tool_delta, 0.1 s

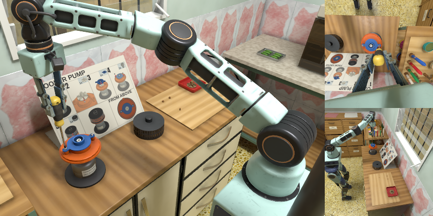R -300 454 626, -1 100 2, -48 1 -88, 32. Base. Camera 1637, 2 59 81, 100 -3 0

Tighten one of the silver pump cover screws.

R500502504499501553491 B500500500
